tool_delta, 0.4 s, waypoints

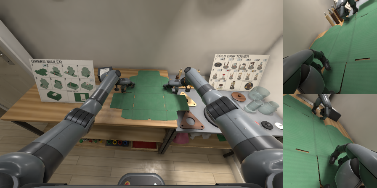R 226 632 585, -14 99 6, -83 -15 53, 29, tips 16 15 108, 27 76 109, 6 44 75, -13 40 67. L -104 627 600, 11 99 9, -79 14 -60, 29, tips 14 -14 109, 27 -76 109, 6 -44 75, -13 -40 67. Base. Head 0 49. Camera 1434, 0 75 66, 100 0 0

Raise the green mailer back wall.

R531499488500500500498t503503499i500500499m500500500r500500500 L522519487501500500496t506496497i500500500m500499500r500500499 B500500500
